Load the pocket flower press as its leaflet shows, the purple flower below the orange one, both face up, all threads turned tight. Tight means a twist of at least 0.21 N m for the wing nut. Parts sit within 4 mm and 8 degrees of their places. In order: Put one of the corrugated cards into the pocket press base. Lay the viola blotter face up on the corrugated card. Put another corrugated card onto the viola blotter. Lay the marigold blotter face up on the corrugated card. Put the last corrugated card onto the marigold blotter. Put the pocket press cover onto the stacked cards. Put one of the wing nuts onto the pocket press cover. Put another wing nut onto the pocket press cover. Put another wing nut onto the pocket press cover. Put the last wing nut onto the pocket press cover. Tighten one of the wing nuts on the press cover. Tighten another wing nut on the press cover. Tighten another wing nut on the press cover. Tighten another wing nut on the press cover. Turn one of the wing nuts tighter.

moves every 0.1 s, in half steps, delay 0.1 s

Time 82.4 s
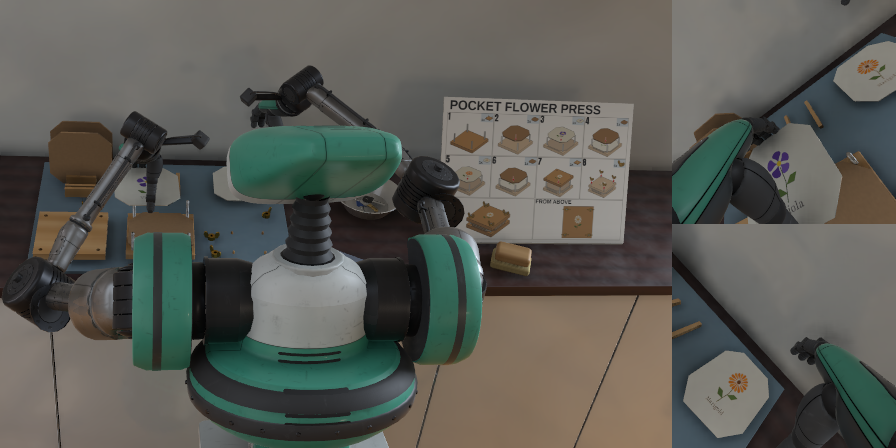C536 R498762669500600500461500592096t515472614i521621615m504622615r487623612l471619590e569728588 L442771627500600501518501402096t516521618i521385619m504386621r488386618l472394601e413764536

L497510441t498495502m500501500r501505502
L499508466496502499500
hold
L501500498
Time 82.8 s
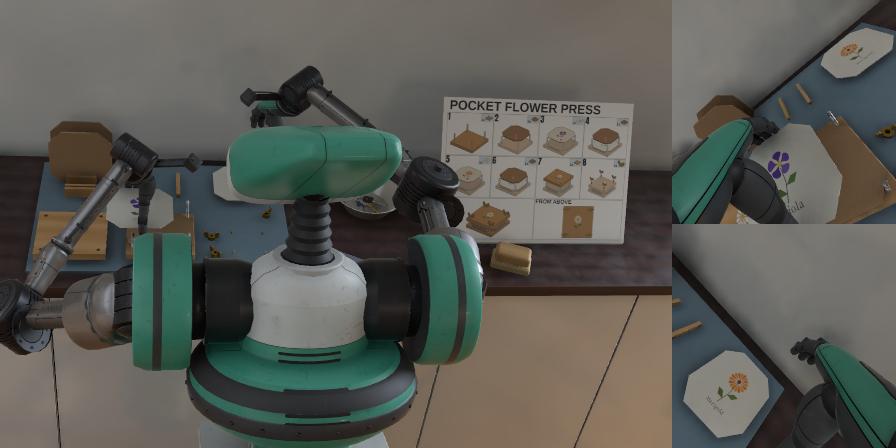C536 R498762668500600500461500592096t515472614i521621615m504622615r487623612l471619590e569728588 L441773614500600500516500401096t515522618i521386619m504386621r488387618l472394601e407765526

hold
Lr500505502
L512500501
L529502506501502498500
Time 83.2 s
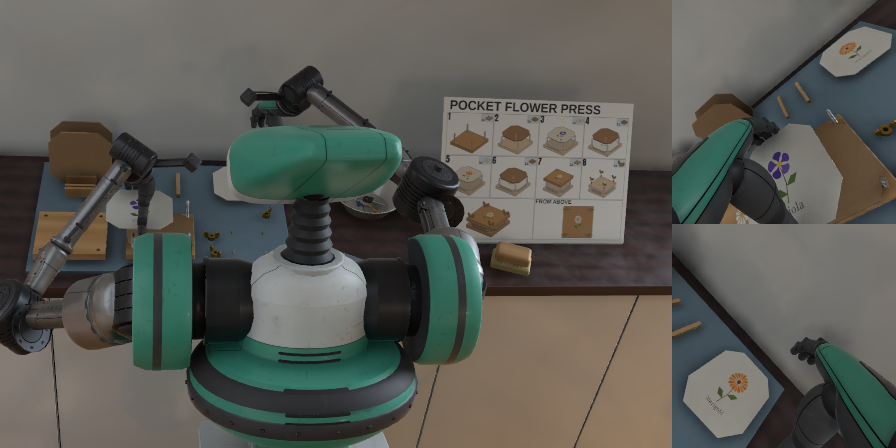C536 R498762669500600500461500592096t515472614i521621615m504622615r487623612l471619590e569728588 L441773614500600500516500401096t515522618i521386619m504386621r488387618l472394601e407765526

L541504509503502497500
L545506508503502497500r500506502
L534508505
L516514502
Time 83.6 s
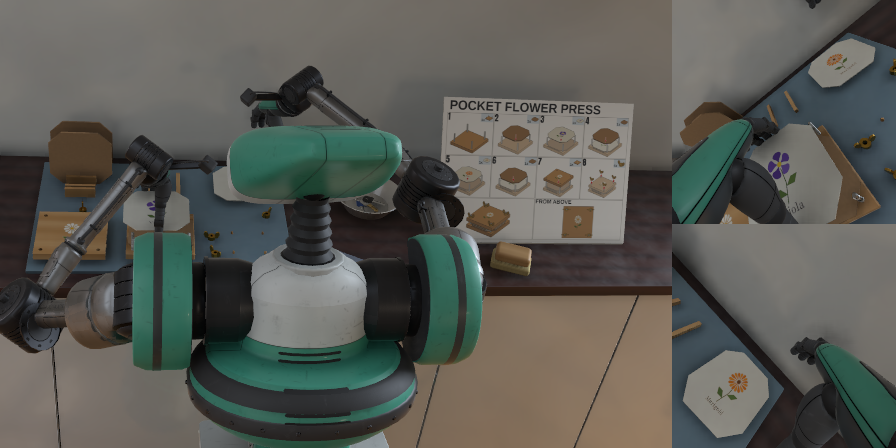C536 R498762669500600500461500592096t515472614i521621615m504622615r487623612l471619590e569728588 L450774616502600501514501401096t515522618i521386619m504386621r488387619l472394601e410767529

L504516501
L502516501
L500512500t499494501m500499499
L501510498
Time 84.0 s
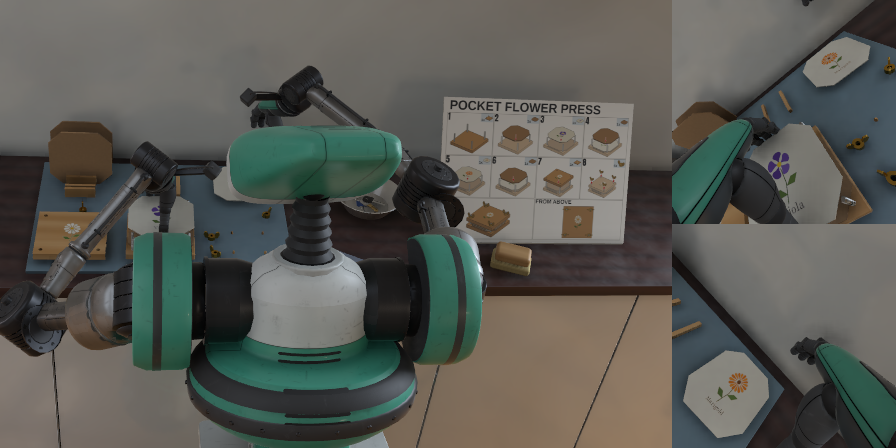C536 R498762669500600500461500592096t515472614i521621615m504622615r487623612l471619590e569728588 L451778616502600501514501401096t515522618i521386619m504386621r488387619l472394601e411769529

L501506498m500503501
hold
L500500500
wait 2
L500510500
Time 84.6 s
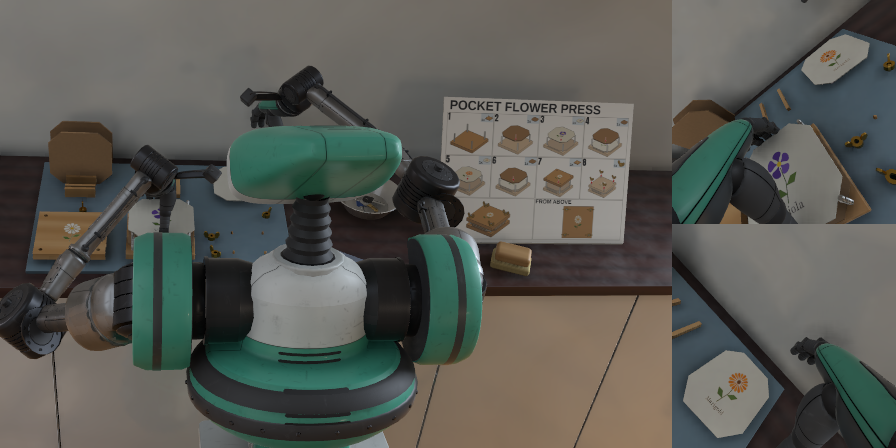C536 R498762669500600500461500592096t515472614i521621615m504622615r487623612l471619590e569728588 L451779616502600501514501401096t516521618i521386619m504387621r487387619l472394601e411769528

L500524500
L501530498
L501526498
L500516500
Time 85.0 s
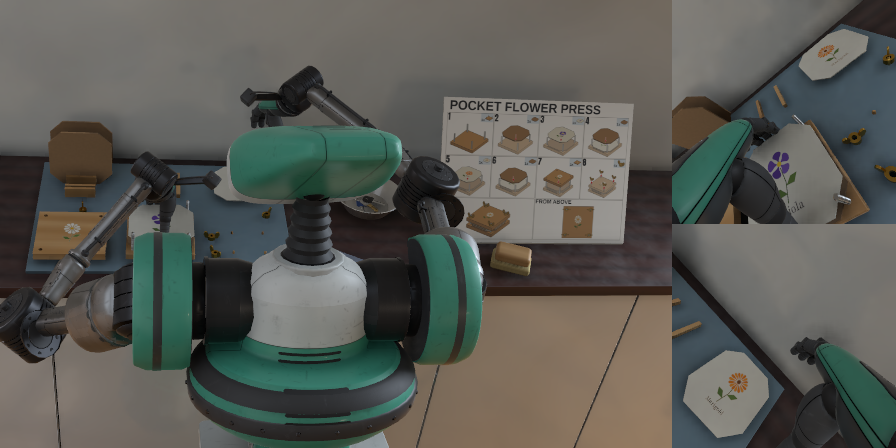C536 R498762669500600500461500592096t515472614i521621615m504622615r487623612l471619590e569728588 L451783616502600501514501401096t516521618i521386619m504387621r487387619l472394601e411770526

Lt497495502m500501500
Lt497498501i500503501r500503501
Lt501500500i500499500m500499500r500499500
Lt500501499i500499499m500499499r500499499l500499499
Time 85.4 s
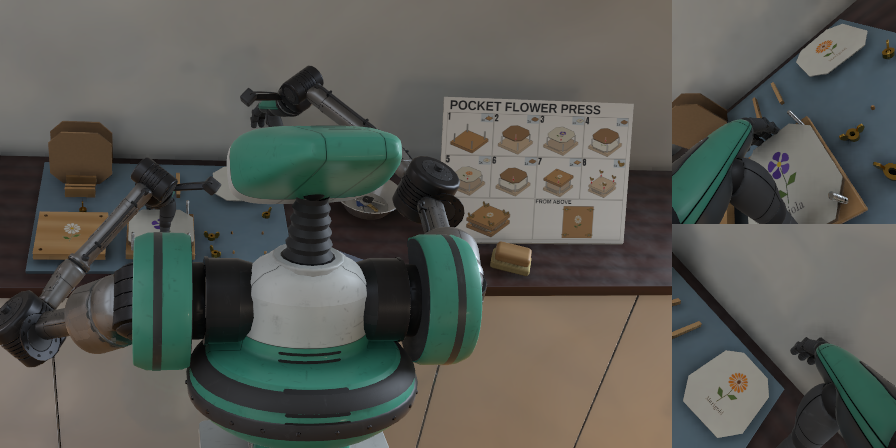C536 R498762669500600500461500592096t515472614i521621615m504622615r487623612l471619590e569728588 L451785616502600501514501401096t515522618i521386619m504387621r487387619l472394601e412771525

Lt501501499i500498499m500498499r500498499l500498498
Lt502503498i500498498m500498498r500498498l500497498
Lt500503498i500496497m500496497r500496497l500496497
Lt499503497m500495496r500493495l500491493
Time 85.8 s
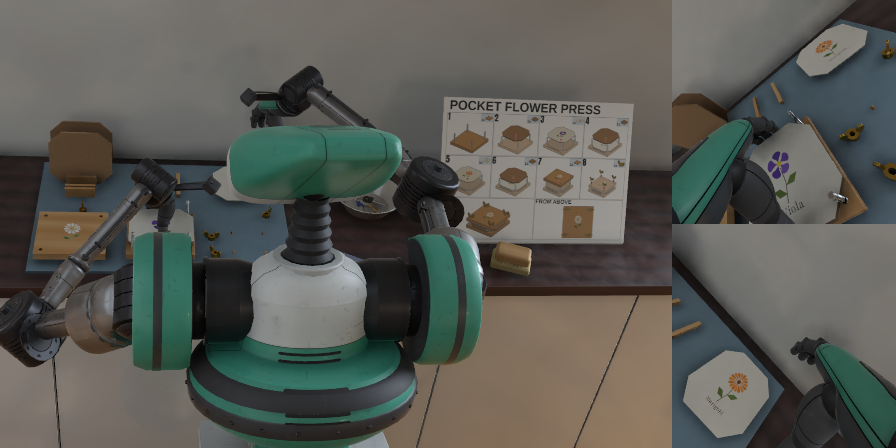C536 R498762669500600500461500592096t515472614i521621615m504622615r487623612l471619590e569728588 L451785616502600501514501401096t517525616i521383617m504384619r487384617l472391599e412771525

Lt498502498i500497498l500491493
Lt499502499m500497499
hold
Lt499502499
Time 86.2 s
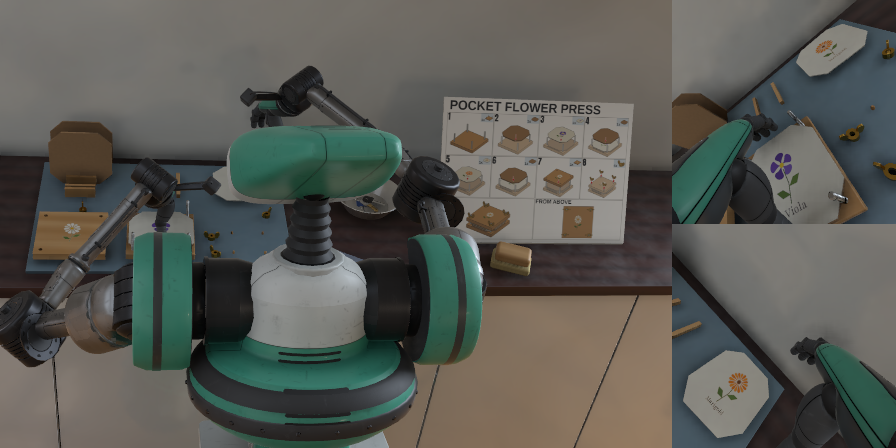C536 R498762669500600500461500592096t515472614i521621615m504622615r487623612l471619590e569728588 L451785616502600501514501401096t515527614i521379615m504378616r487378612l472383592e412771525

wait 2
R490510497500504500500 L501480498
R480522497500510500500 L498458499
R467538493500516500500 L491444504505494495500
R458550493500520500500 L483442508511486491500
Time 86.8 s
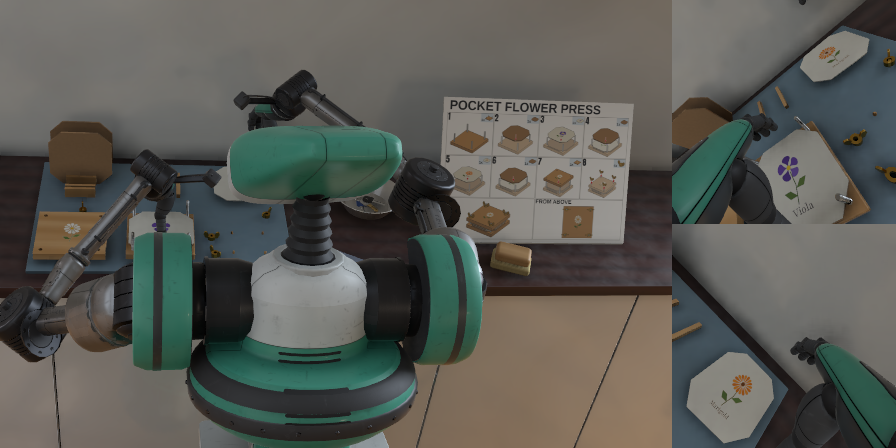C536 R496766668500600500465500594096t515472614i521621615m504622615r487623612l471619590e567728588 L451779616503600502515501401096t515527614i521379615m504378616r487378612l472383592e411770527

R455554492500522500500 L476456512516480488500
R455552492501522498500 L471474515520476487500
R463542492502518499500 L469486514520474487500
R474528495502512501500 L469488514521474485500
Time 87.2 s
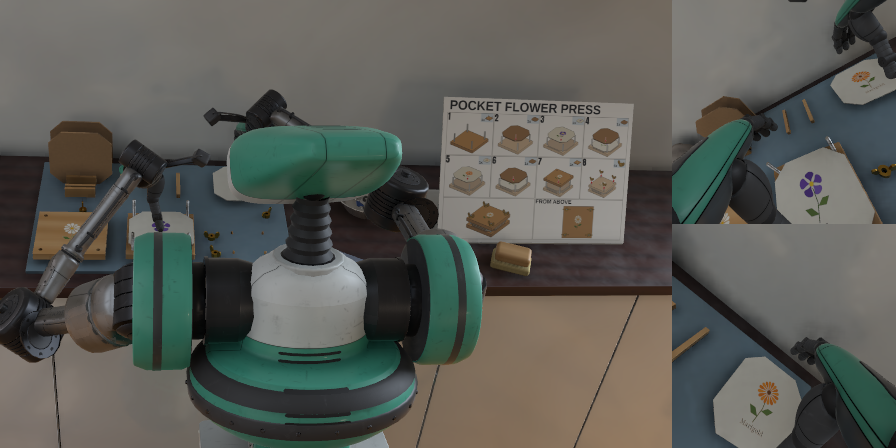C536 R486777666501600499481501598096t515472614i521621615m504622615r487623612l471619590e556732586 L446771620510598515531511406096t515527614i521379615m504378616r487378612l472383592e411769526

R488512499 L469490516521474485500
R496504499500502500500 L469494516521474485500e499512479
L469498516521474485500e501512480
L469498516521474485500
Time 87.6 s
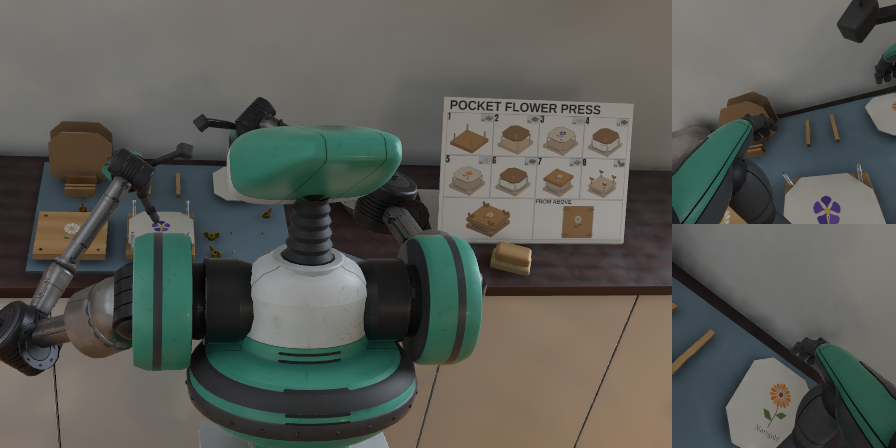C536 R484780666500600500485500599096t515472614i521621615m504622615r487623612l471619590e552733585 L439769624517593532550520416096t515527614i521379615m504378616r487378612l472383592e411772521

L468498518521474485500
L468500518518474486500
L468500518520472487500
L468500518521474485500
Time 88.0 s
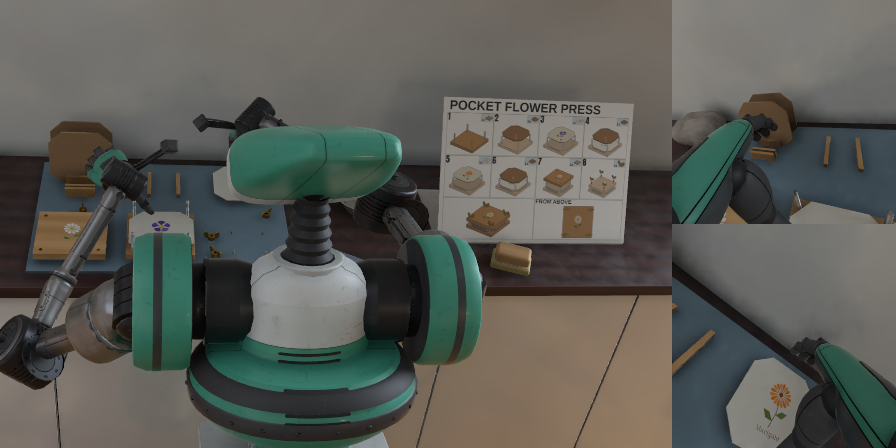C536 R484780666500600500485500599096t515472614i521621615m504622615r487623612l471619590e552733585 L431769629518584551570526433096t515527614i521379615m504378616r487378612l472383592e414777518

L468500518521474485500
L468500518520474487500
L468502518521474485500
L468502518521474485500
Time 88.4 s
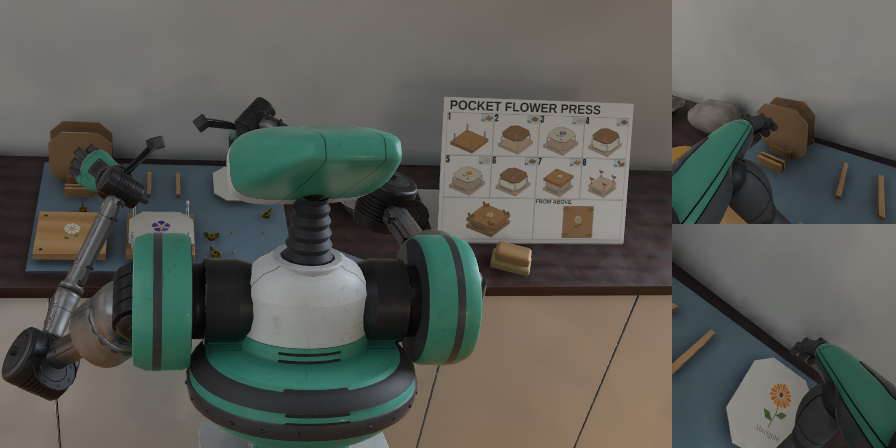C536 R484780666500600500485500599096t515472614i521621615m504622615r487623612l471619590e552733585 L425769633516574565583526450096t515527614i521379615m504378616r487378612l472383592e418781517

L470502519521472485500
L472502519521472485500
L472502519520474487500
L470502519520474487500e530512512
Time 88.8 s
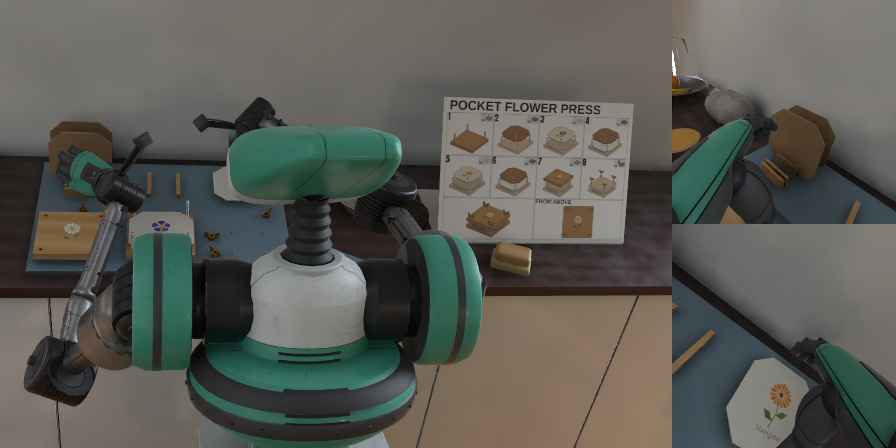C536 R484780666500600500485500599096t515472614i521621615m504622615r487623612l471619590e552733585 L418769638510562578593521471096t515527614i521379615m504378616r487378612l472383592e425786518

L470502519521474485500e531510517
L472502519521474485500e534512520
L472506517521474485500e537512523
L474504518520474487500e537508523
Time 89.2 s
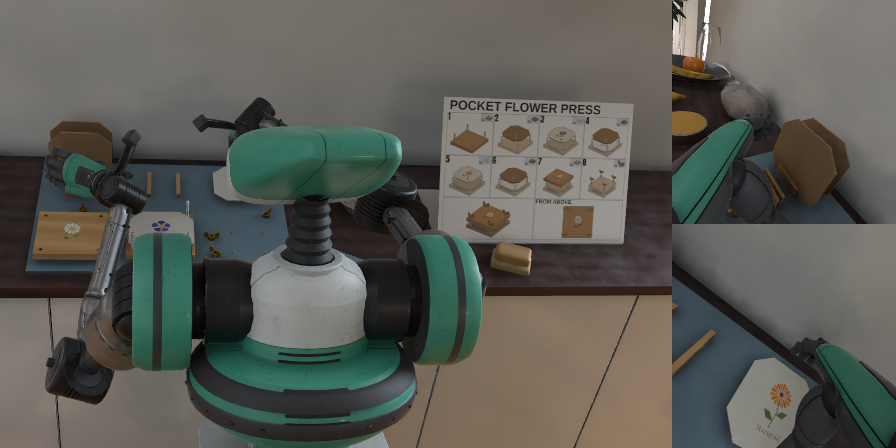C536 R484780666500600500485500599096t515472614i521621615m504622615r487623612l471619590e552733585 L410770643499547588599512495096t515527614i521379615m504378616r487378612l472383592e434789523

L474506518520474487500e537504525
L477506516520474487500e532502525
L482504512515480490500e525500521
L489502509510486492500
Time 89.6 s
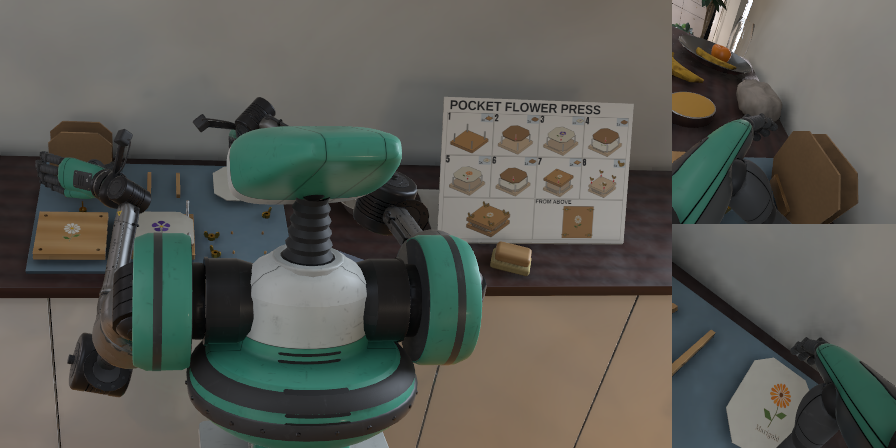C536 R484780666500600500485500599096t515472614i521621615m504622615r487623612l471619590e552733585 L405771646487537592599503512096t515527614i521379615m504378616r487378612l472383592e440789527

L495500505
hold
hold
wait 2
L498502514
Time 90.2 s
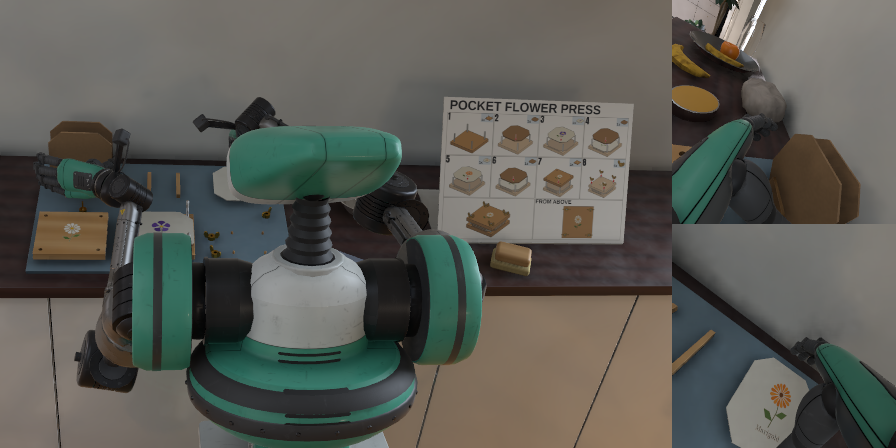C536 R484780666500600500485500599096t515472614i521621615m504622615r487623612l471619590e552733585 L404771647484534593599500517096t515527614i521379615m504378616r487378612l472383592e442789529

L496506530
L496506536
L497506532
L496504528
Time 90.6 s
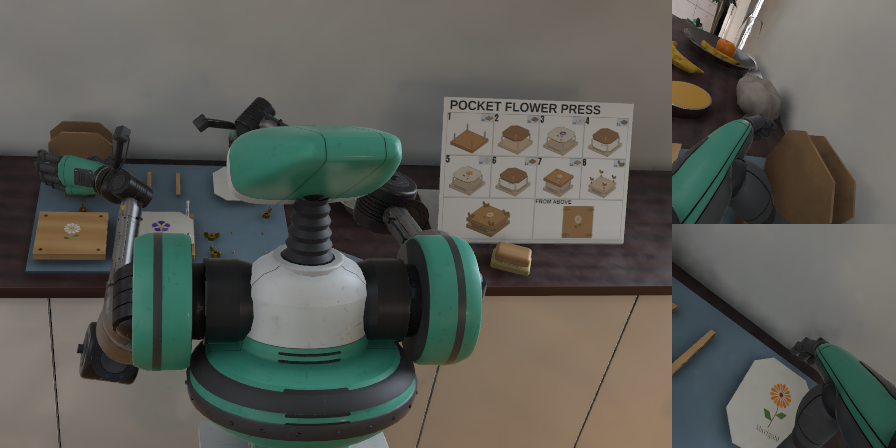C536 R484780666500600500485500599096t515472614i521621615m504622615r487623612l471619590e552733585 L403773652484534593599500517096t515527614i521379615m504378616r487378612l472383592e443787533

L498502524
L498502514
hold
hold
